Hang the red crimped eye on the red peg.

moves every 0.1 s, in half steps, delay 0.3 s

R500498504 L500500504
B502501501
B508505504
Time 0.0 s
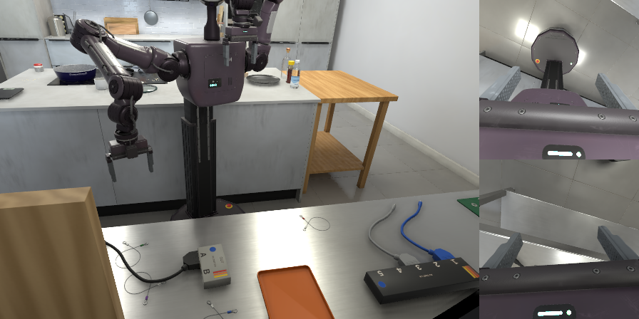C529 R418633453500600500584500555110e377532508 L504554532500600500416500446110e539490607

L504498502 B517511508
B526516513
B533521517
R508498498 B539525520
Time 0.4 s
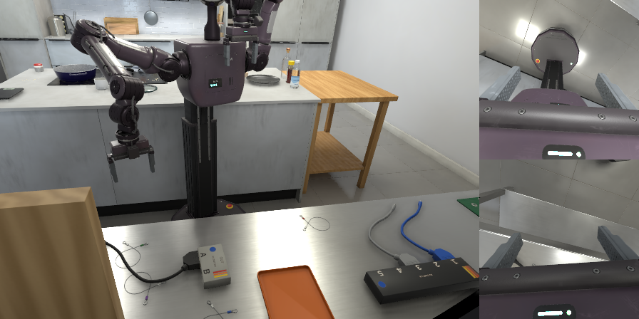C529 R420633452501600500583499555110e379532507 L506554532501600500417501445110e540490607

B543528522
B547530523
B549531525
B551532526
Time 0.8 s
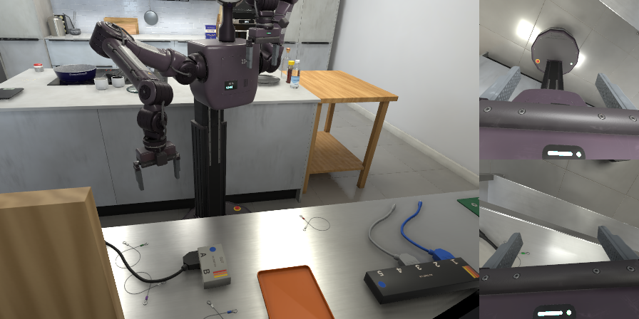C529 R446633442500600500580500560110e399532496 L528554526500600500420500440110e555490604

B551532526
B549532524
B545530523
B541527521
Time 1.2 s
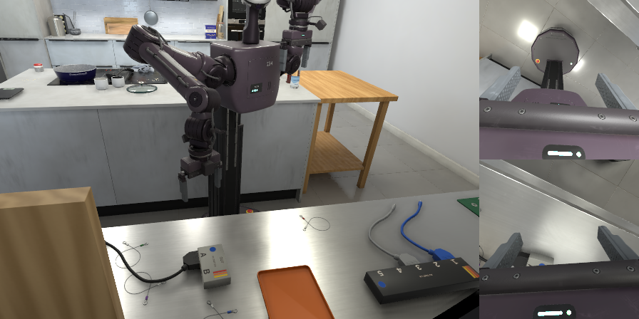C529 R482633431500600500575500566110e430532481 L557554521500600500425500434110e577490601

B536522519
B530518515
B522514511
B514509507
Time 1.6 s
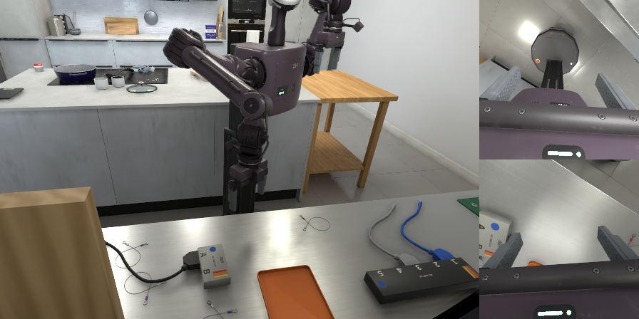C529 R516633423500600500570500571110e461532470 L584554518500600500429500429110e599490599

hold
hold
hold
hold
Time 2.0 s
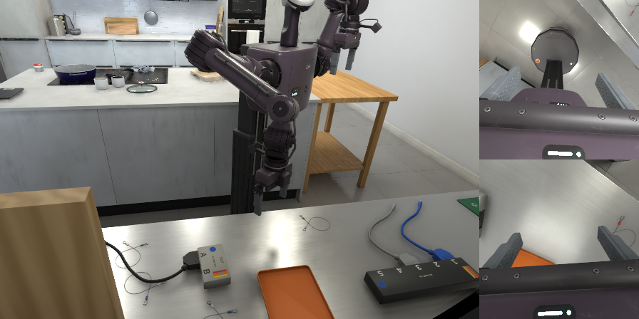C529 R531633420500600501568500573110e477532464 L596554517500600500432500427110e610490599

hold
hold
hold
hold
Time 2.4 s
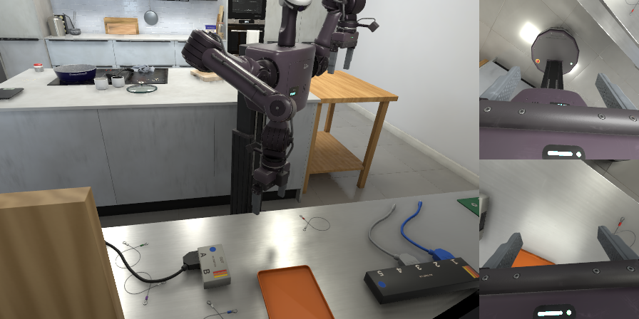C529 R529633420500600500568499573110e477532464 L594554518500600500431500427110e610490599

hold
hold
R515504513500500500460
R533510524500502500460
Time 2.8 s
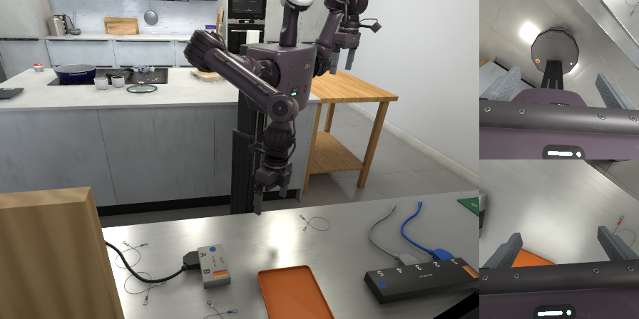C529 R530633420500600500568500573110e477532464 L595554517500600500432500427110e611490599

R548518533500504500460
R562522542500506500500
R569528546498508500500
R573532550498510500460
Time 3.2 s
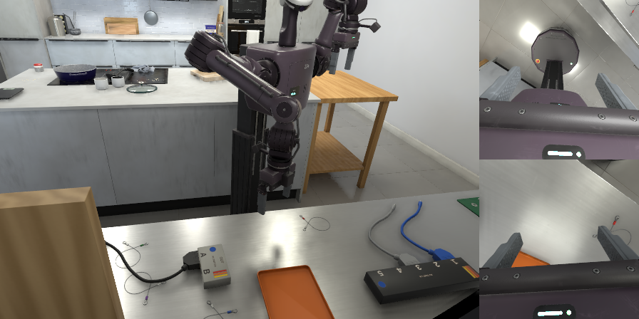C529 R533634423500600500569500573110e479532463 L595554517500600500431500427110e610490599

R571538548500510498460
R567544546500510498460
R556550539500510498464
R542552531500510498500
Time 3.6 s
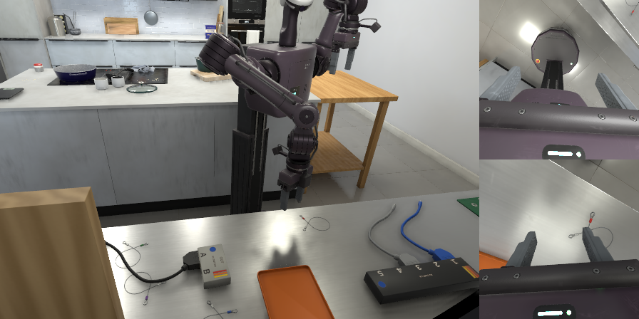C529 R550642433499600500574501568059e489533457 L595554517500600500431500427110e610490599

R525546517500508498500
R511538511500506500500
R506528504
R502518504
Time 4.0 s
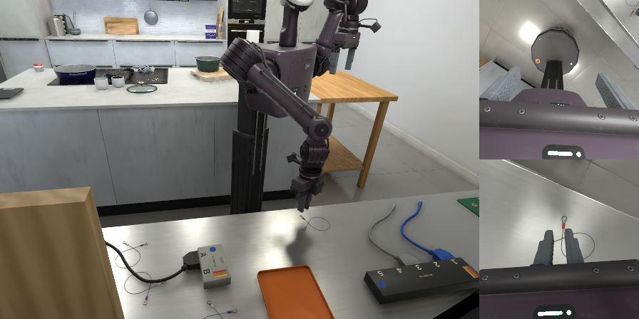C529 R561653440500600500579500562016e503535452 L595554517500600500432500427110e610490599

R500508502
hold
hold
hold
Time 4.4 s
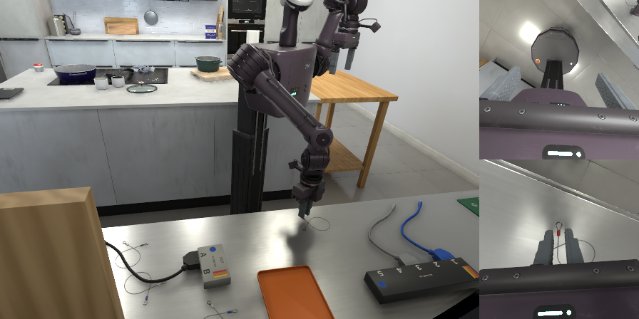C529 R562659441499600500580500560016e508538450 L595554517500600500432500427110e610490599

hold
hold
R500496506
hold
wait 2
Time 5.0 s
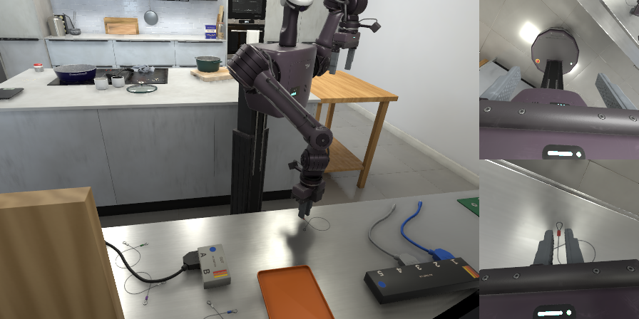C529 R562659441500600500580500560016e508538450 L595554517500600500432500427110e610490599

R500500500498506498500
R500504498498516498500
R500506498500522500500
R500506496500524500500
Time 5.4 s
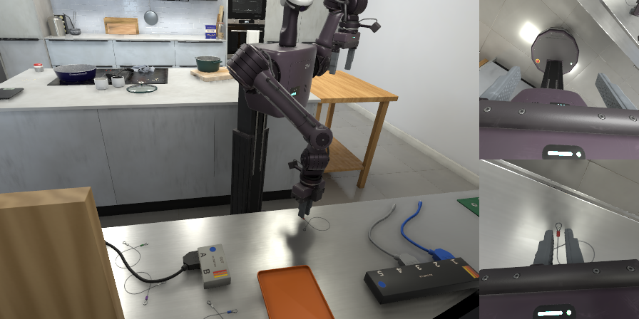C529 R562659441500600500580500560016e508538450 L595554517500600500432500427110e610490599

R502508498500520500500
R502508498
R502508498
R502508498
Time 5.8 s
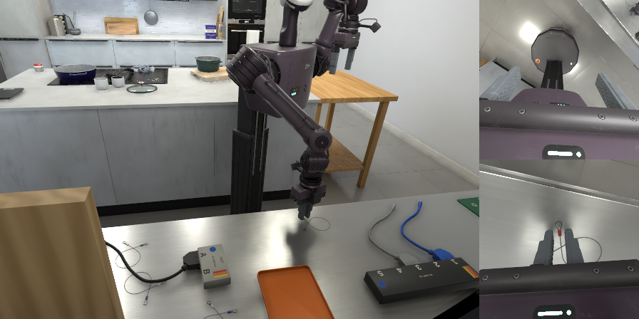C529 R562661440500600500589500546016e508540449 L595554517500600500432500427110e610490599

R502506498
R500498502
hold
hold
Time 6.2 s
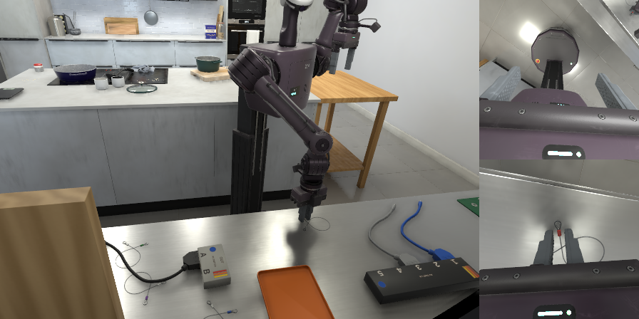C529 R563662439500600500590500544016e509541449 L595554518500600500432500427110e610490599

hold
hold
hold
R500498502500500500484
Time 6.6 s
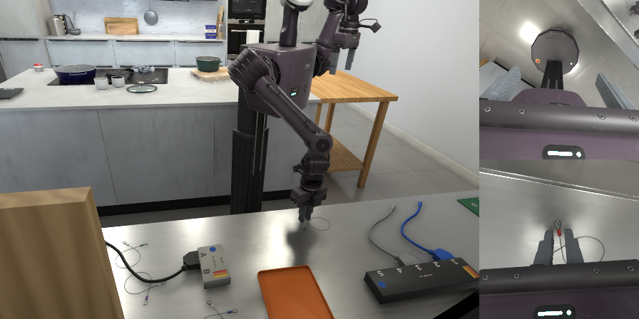C529 R563662439500600500590500544016e509541449 L595554517500600500432500427110e610490598

hold
hold
hold
hold
hold
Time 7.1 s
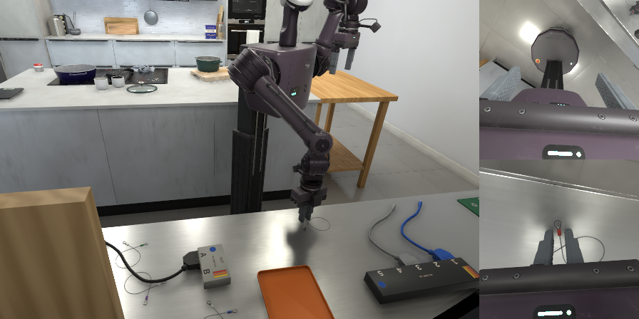C529 R563662439500600500590500544016e509541449 L595554517500600500432500427110e610490599

R500498504
hold
hold
hold
R496478502
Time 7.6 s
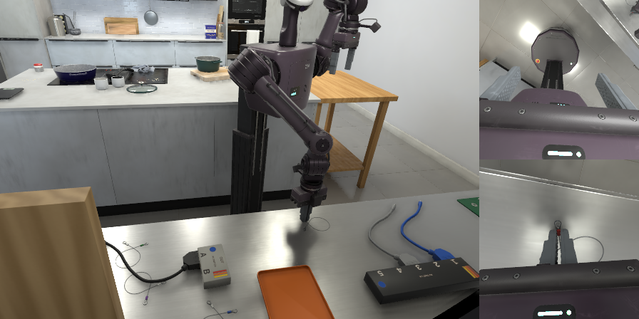C529 R563662439500600500590500544004e509541449 L595554517500600500432500427110e610490599

R492456500498500500500
R480436493496494500500
R465426486490484499500
R447422477482468501500
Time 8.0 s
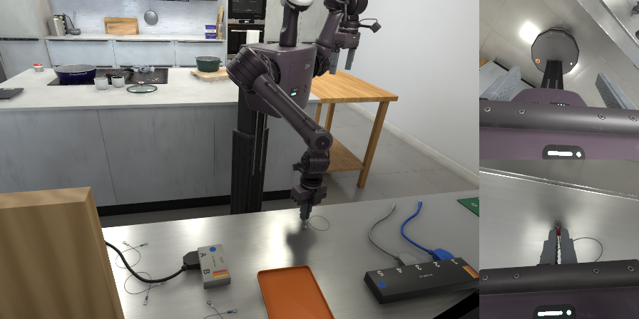C529 R563659439500600500590500544004e508540449 L595554517500600500432500427110e610490599

R438426470476456505500
R441440473476458507500
R447454475480466507500e428520528
R451460477482470507500
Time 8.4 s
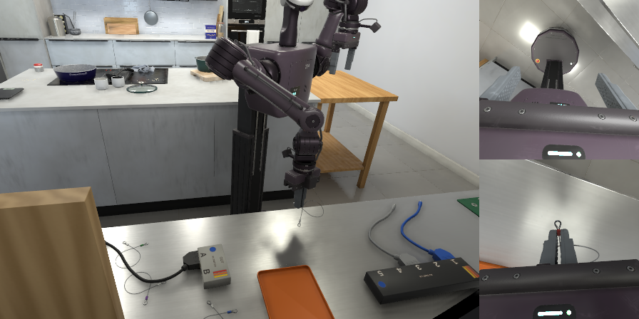C529 R555645435502600492583503556004e493535454 L595554517500600500432500427110e610490599

R451462477484470507500e448506533
R447462477483472509500e465460544
R445462477483472509500e477434555
R436458472481470509500
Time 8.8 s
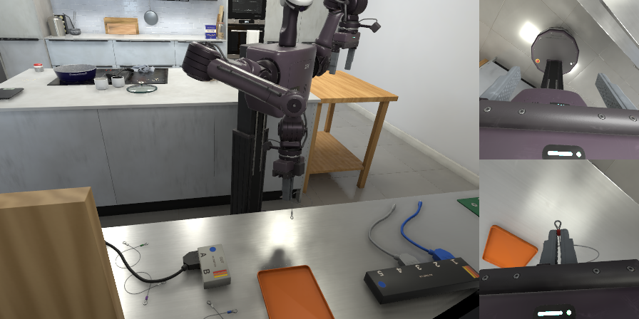C529 R542633429503597475561518577004e476539462 L595554517500600500431500427110e610490599

R422452465477466513500
R414450461475464515500
R412452459477464517500
R412454459477466517500
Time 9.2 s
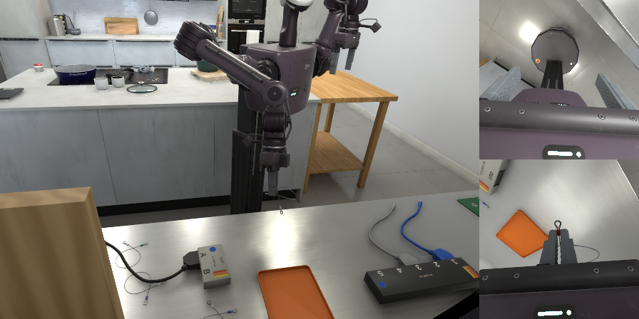C529 R529625422503593463540533585004e469527474 L595554517500600500432500427110e610490599

R410454457477466519500e462502572
R410456457477468521500e448532565
R410458457477468521500e448546559
R412462459479470523500e463534554
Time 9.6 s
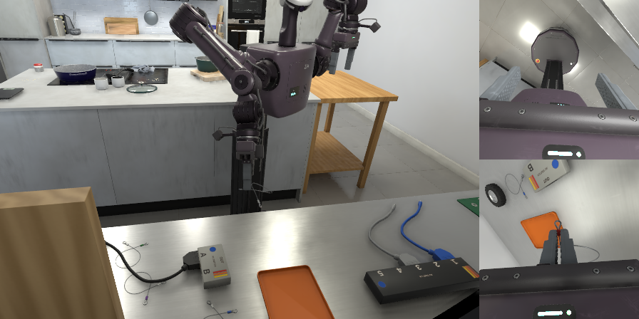C529 R512616414503586450515549586004e463517494 L595554517500600500432500427110e610490599

R412460459477470525500e473530547
R412460457476472527500e480526539
R410460457476472527500e488514529
R410462457476472529500
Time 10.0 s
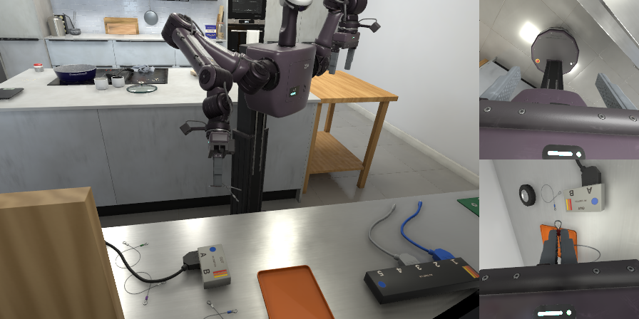C529 R492607404504577437486563576004e453525508 L595554517500600500431500427110e611490598

R410462455476474529500
R410464455474476531500
R411462453474476533500
R413462453474476537500
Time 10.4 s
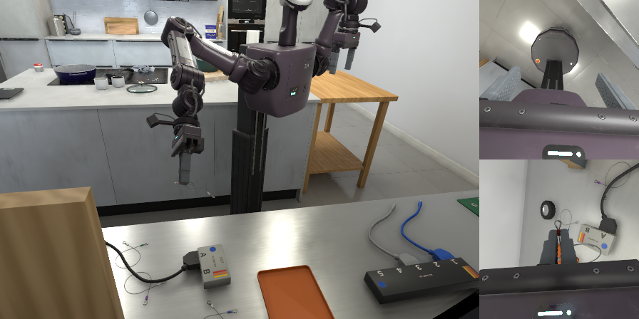C529 R469598393505565424454569556004e450528515 L595554517500600500432500427110e611489598

R413464451472476538500
R415464449469476542500
R417464449467478544500
R423466449467482548500
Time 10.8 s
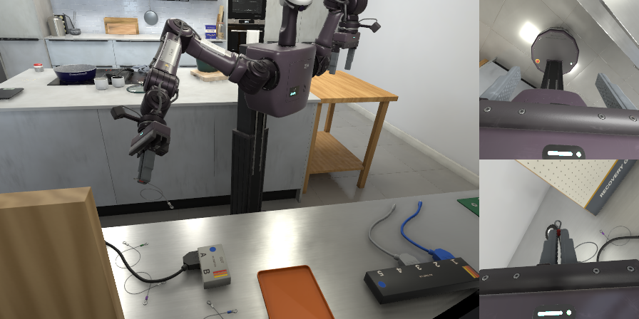C529 R449590382505550414428562532004e449529514 L595554517500600500431500427110e611489598

R431468452467484550500
R446470457467486546500
R462474464471490542500
R475482475476494537500
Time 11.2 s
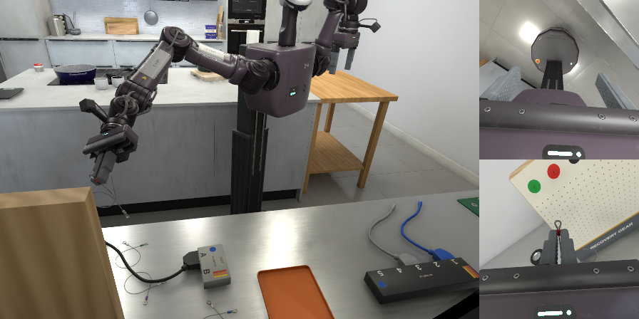C529 R431583370505530405407536506004e448534506 L595554517500600500431500427110e611489599

R487486483480498529500
R493488488487498517500
R495490488494500508500
R498494492
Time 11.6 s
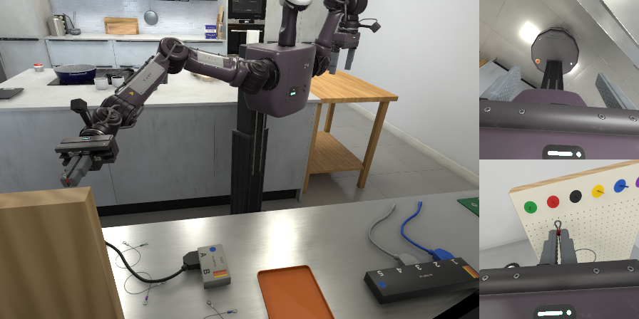C529 R423579362506515401401509495004e448542497 L595554517500600500431500427110e611489599

hold
hold
R500498504
hold
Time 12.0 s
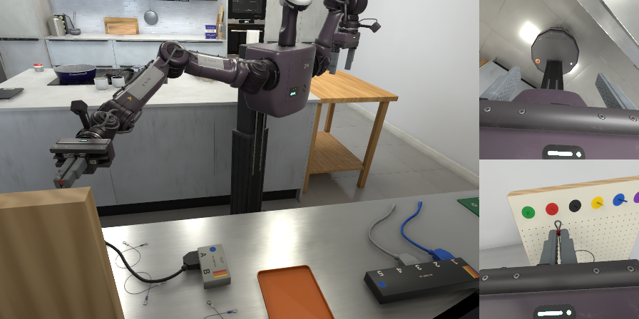C529 R422577359505509401400500495004e449544493 L595554517500600500432500427110e611489599

hold
hold
R502498492
R505498478500498500500
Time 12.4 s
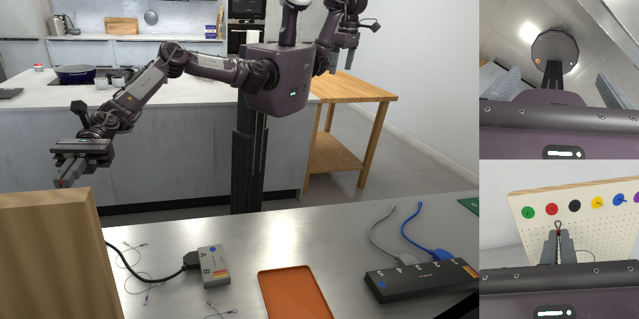C529 R422578359505509401400500495004e449545493 L595554517500600500432500427110e611489599

R510498469
R510500463
R510500467
R507498474
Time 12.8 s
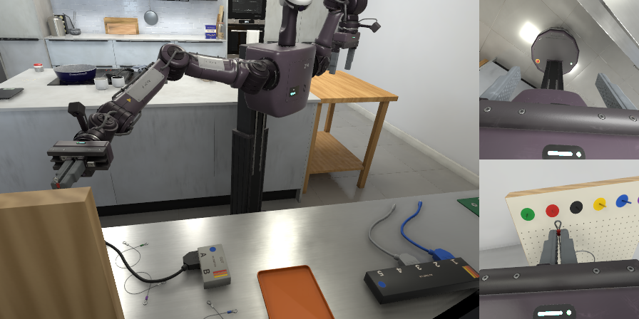C529 R423578355506509401400500494004e449546491 L595554517500600500432500427110e611489599

R505498486
R502498494
R502498498
hold
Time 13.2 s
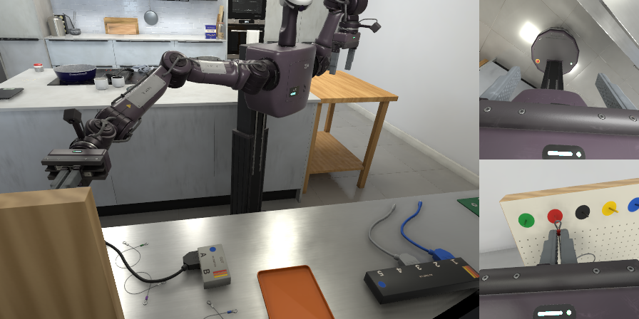C529 R425578347506509401400500494004e452550484 L595554517500600500431500427110e611489599

hold
hold
hold
hold
